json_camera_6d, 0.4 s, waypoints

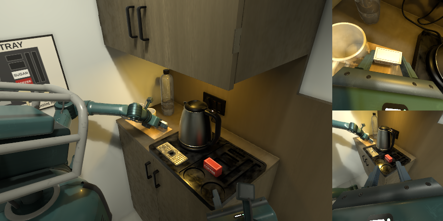R 139 183 458, 7 -17 98, 94 -33 -12, 46. L -31 70 1073, 51 32 80, 74 31 -60, 67. Base. Camera 629, -5 -87 -49
{"right": {"position": [0.139, 0.183, 0.458], "rotation": [-0.343, -0.929, -0.142, 0.937, -0.327, -0.122], "gripper": 0.046}, "left": {"position": [-0.031, 0.070, 1.073], "rotation": [0.439, -0.895, 0.077, 0.740, 0.312, -0.596], "gripper": 0.067}, "base": [0.000, 0.000, 0.000]}

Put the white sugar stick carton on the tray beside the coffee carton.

{"right": {"position": [0.139, 0.183, 0.458], "rotation": [-0.343, -0.929, -0.141, 0.937, -0.327, -0.122], "gripper": 0.046}, "left": {"position": [-0.031, 0.048, 1.043], "rotation": [0.439, -0.895, 0.077, 0.740, 0.311, -0.597], "gripper": 0.065}, "base": [0.000, 0.000, 0.000]}
